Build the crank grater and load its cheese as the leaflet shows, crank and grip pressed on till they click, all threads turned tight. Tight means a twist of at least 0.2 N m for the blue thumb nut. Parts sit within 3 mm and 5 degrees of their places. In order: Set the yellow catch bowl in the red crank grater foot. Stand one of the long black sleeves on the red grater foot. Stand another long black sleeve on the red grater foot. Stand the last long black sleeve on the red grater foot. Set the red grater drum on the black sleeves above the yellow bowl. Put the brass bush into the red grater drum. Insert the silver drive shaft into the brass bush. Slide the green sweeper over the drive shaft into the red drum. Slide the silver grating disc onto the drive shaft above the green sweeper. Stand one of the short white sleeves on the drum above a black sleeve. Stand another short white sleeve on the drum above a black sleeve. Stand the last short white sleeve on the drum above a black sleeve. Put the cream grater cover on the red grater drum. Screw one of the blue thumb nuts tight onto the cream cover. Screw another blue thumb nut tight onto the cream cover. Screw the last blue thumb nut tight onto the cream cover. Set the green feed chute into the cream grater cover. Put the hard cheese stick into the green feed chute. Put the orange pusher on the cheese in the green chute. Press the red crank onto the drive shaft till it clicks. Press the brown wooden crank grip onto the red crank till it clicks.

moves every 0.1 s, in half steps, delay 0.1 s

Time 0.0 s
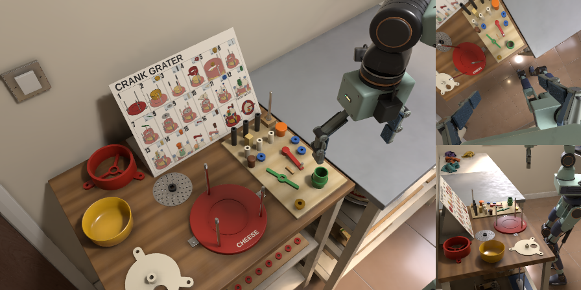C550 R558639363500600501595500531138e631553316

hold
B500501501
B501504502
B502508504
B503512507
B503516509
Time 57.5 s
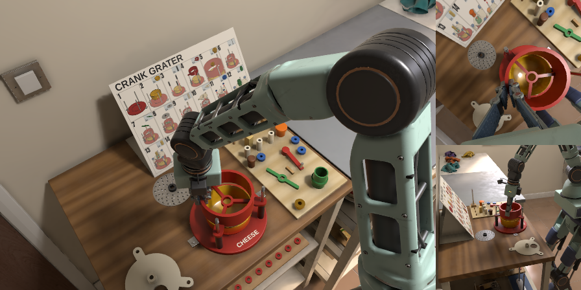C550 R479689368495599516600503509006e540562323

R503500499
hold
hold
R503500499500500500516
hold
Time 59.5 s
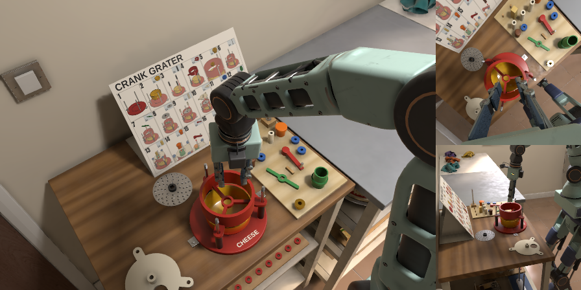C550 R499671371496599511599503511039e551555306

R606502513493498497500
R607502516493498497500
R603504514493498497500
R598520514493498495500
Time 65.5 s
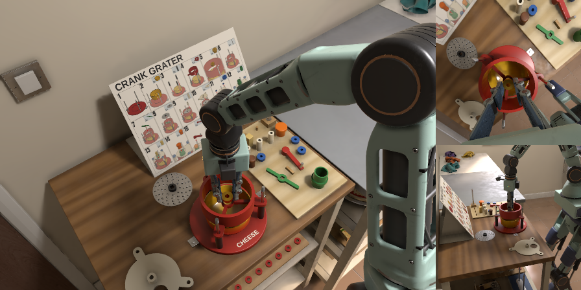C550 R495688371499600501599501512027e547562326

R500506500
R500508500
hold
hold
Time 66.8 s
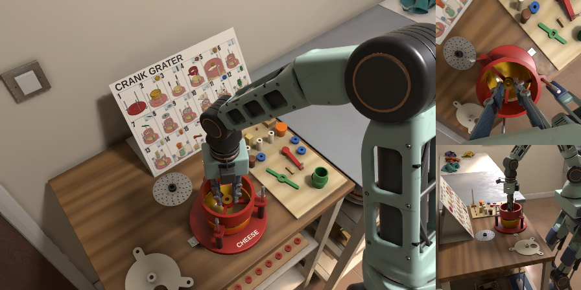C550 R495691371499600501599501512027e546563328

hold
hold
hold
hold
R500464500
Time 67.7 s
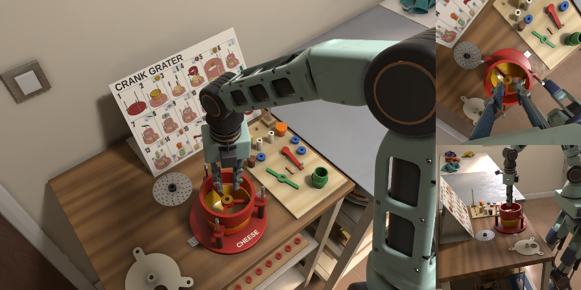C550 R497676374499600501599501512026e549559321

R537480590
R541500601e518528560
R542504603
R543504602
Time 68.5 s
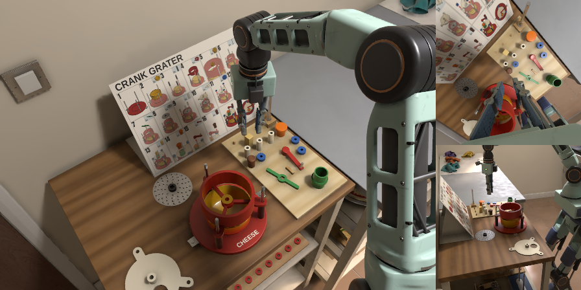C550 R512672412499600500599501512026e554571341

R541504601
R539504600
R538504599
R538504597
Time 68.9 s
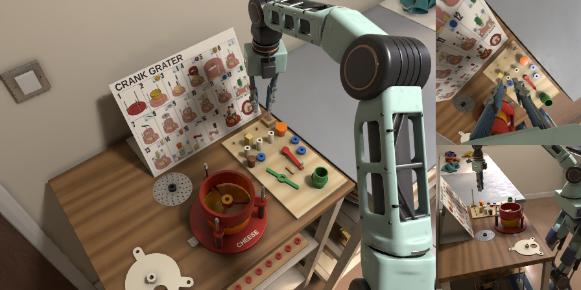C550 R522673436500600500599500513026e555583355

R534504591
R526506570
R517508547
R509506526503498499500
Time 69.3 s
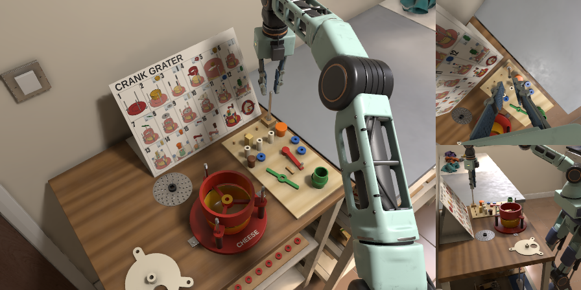C550 R529675453500600500599500512026e552602367

R505506513
hold
hold
hold
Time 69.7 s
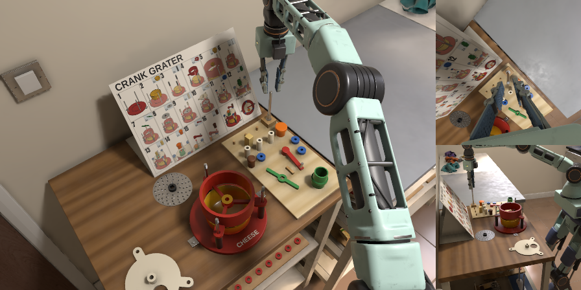C550 R530676456500600501599500513026e551607370

R500528500
R500558500
R500572500
R499564502e512516507
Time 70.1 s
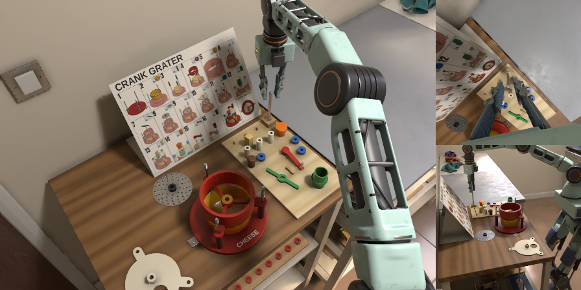C550 R530684456500600501599500513026e551607370

R500552500
R500536500
R500520500
R500512500
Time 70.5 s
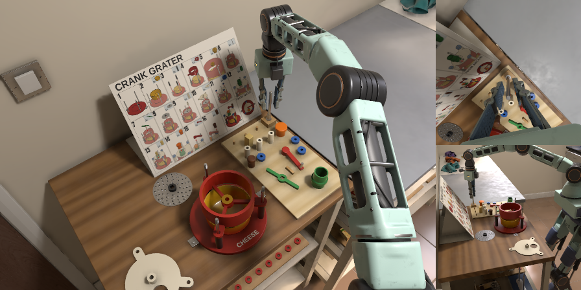C550 R530694456500600501599500513026e553610371

R500506500
hold
R500500500500500500474
hold
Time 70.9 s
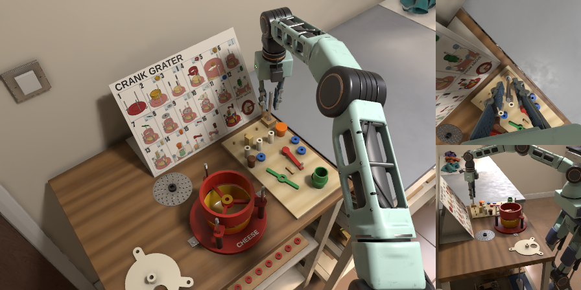C550 R530695456500600501599500513026e553611371

hold
hold
hold
hold
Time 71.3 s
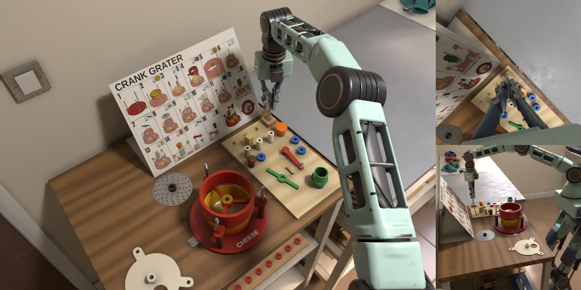C550 R530695456500600501599500513008e553611372

hold
hold
R498462499
R498428495
R490408478500502500500
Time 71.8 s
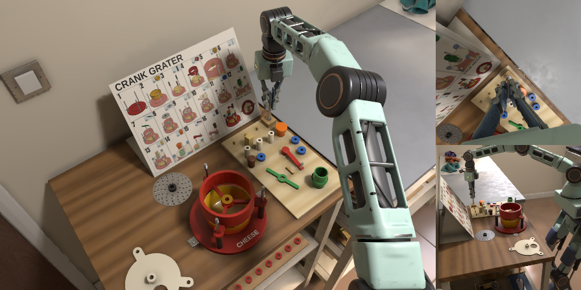C550 R530693456500600501599500513008e553610371

R482418457
R473434432500504500500
R467458411499506502500
R463472403497506501500
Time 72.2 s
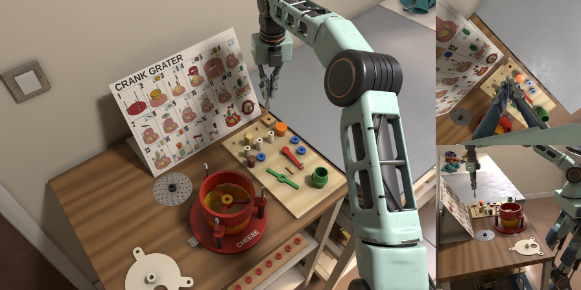C550 R527677450500600502599500512008e554594363

R462476403498506499500e507428440
R461476404498506499500e503436438
R463476405497506501500
R461476404497506501500
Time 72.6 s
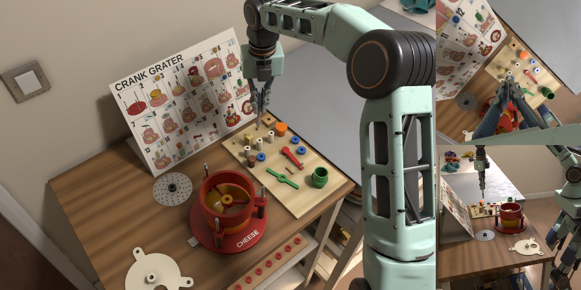C550 R519670429500600502600499508008e555577349

R461476404498506499500
R461474404498504499500
R459474404497504501500
R463476405497506501500
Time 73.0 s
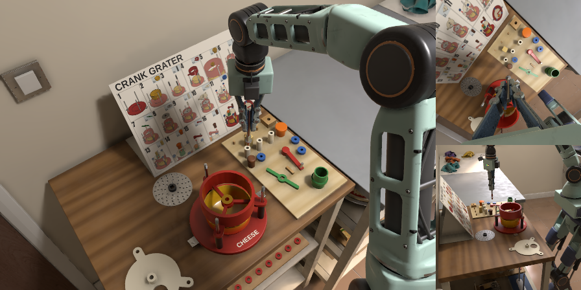C550 R509664405500600502600500503008e553565334

R463478405498506499500
R461478404498506499500
R462484407498506499500
R467512420
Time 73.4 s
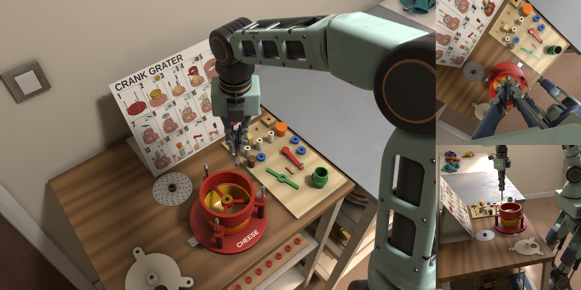C550 R501660384500600502600500499008e551558318

R474542441499502502500
R486550468499502502500
R496540489
R500528500
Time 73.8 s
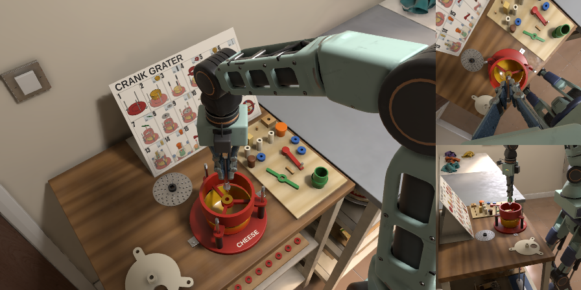C550 R495666371500600502600500496008e549556312

R499516502
hold
hold
hold
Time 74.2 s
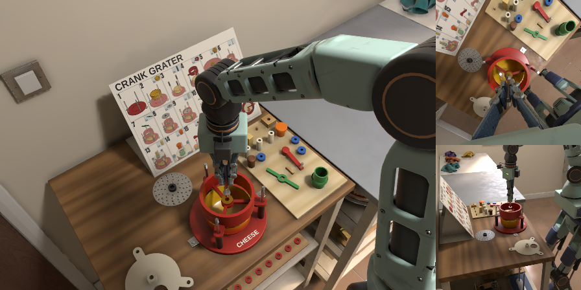C550 R495670371500600501600500496008e549557315

R500510500
R500518500e504506517
R500516500500498500500
R502510501
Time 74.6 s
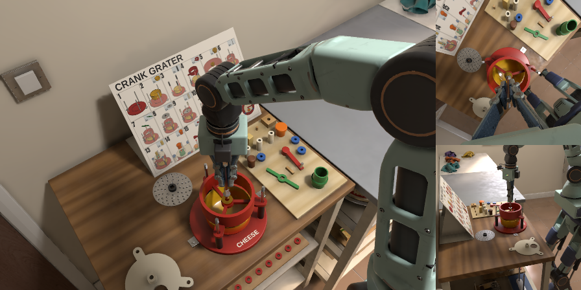C550 R495672371500600501600500496008e549558316

R500508500
R500508500
hold
hold
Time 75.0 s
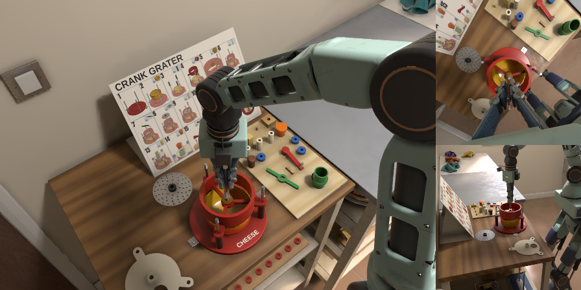C550 R495674371500600501600500497008e549558318

hold
R500508500
R500516500
R500516500
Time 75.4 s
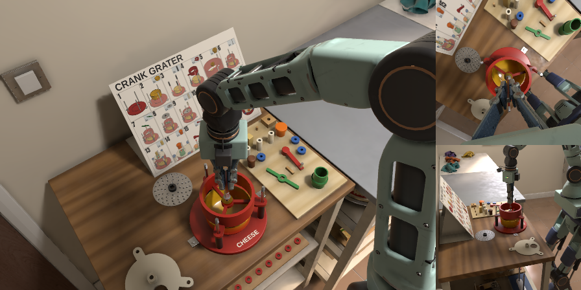C550 R495676371500600501600500497008e549558318

R500510500
hold
hold
hold
R500500500500500500515
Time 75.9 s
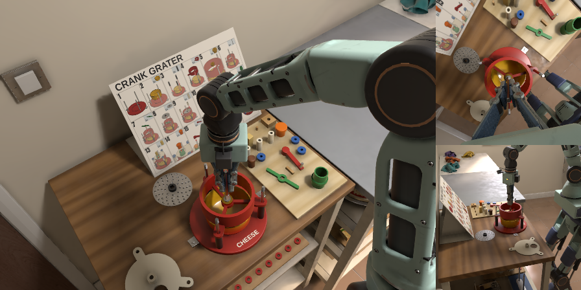C550 R495678371500600501600500497008e549559320

hold
hold
hold
hold
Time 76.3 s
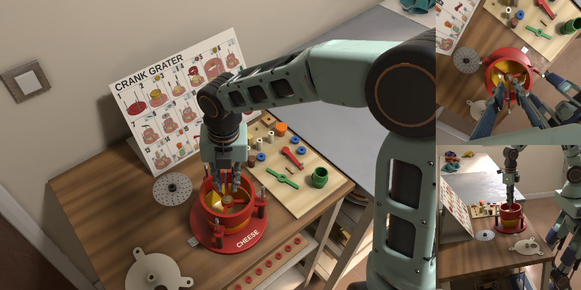C550 R495678371500600501600500497023e548559320

hold
hold
hold
R500464500
R500426500
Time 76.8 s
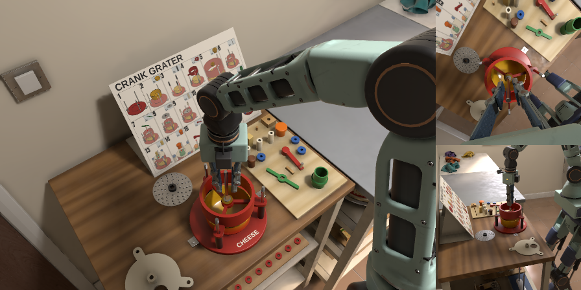C550 R495678371500600501600500497023e548559320

R500402500
R505404504498498499497
R516430518498490499500
R531466529500478500500
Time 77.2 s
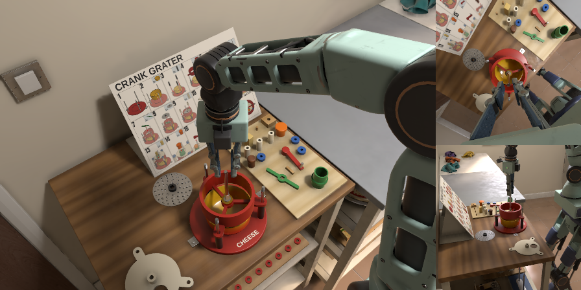C550 R496659371500600501600500498021e550556310

R540508539500470500500
R544534543500464500500
R547550547498462499500
R547552547500462500500
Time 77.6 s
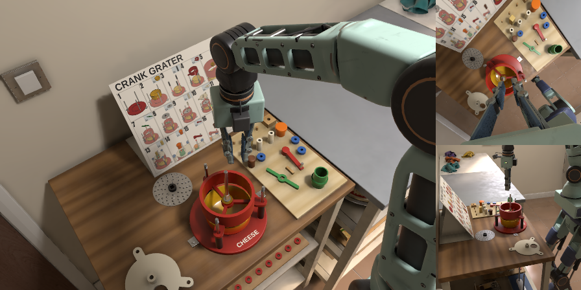C550 R504658379499600501598500519020e552556312

R549552548502464501500
R550552546501464498500
R549554548501462498500e525522552
R545552546502462501500
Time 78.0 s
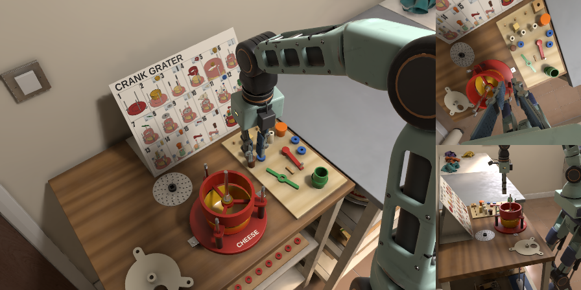C550 R514670389500600500589500545020e555560322

R549552548502462501500
R544552543502464501500
R538560538500468500500
R532570531501472498500
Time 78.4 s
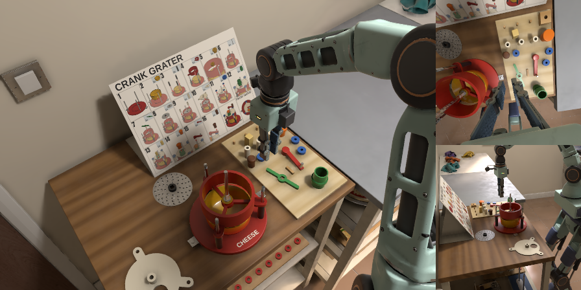C550 R523680398499600501575500566020e561565333

R524584521503484499500
R510586511
R506572502
R500548500500500500500
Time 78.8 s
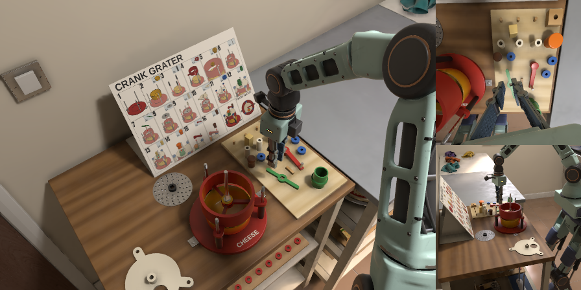C550 R529696404499600501563500577020e564573344

R499528497
R500516500
R500506500
hold
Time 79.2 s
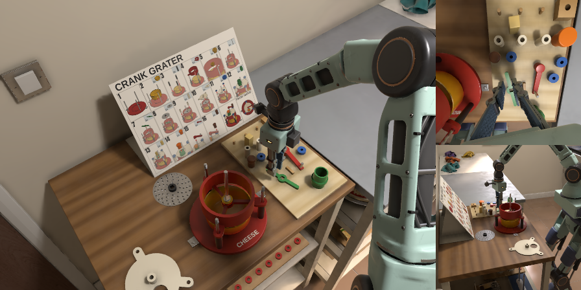C550 R530706404499600500563500577020e563577348

R500500500
hold
hold
hold
R500514500
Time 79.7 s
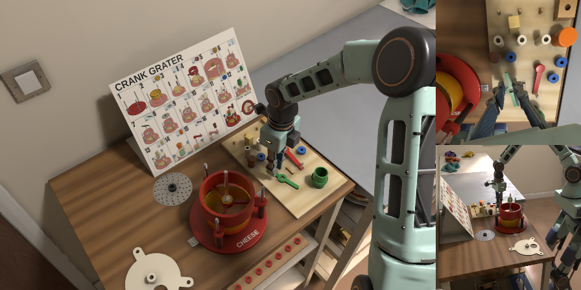C550 R530707404499600501563500577020e563577348

R500528500
R500526500
R500514500e503508508
R500506500e505504504
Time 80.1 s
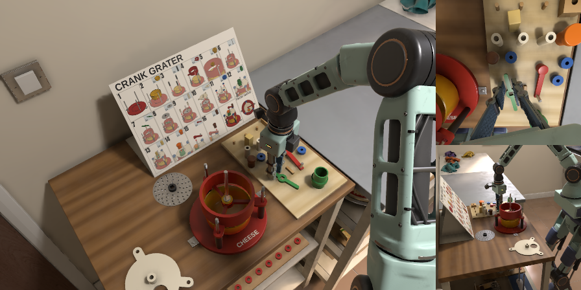C550 R530711404499600500563500577020e562579351

Re502502501
hold
R501500498500500500487
hold
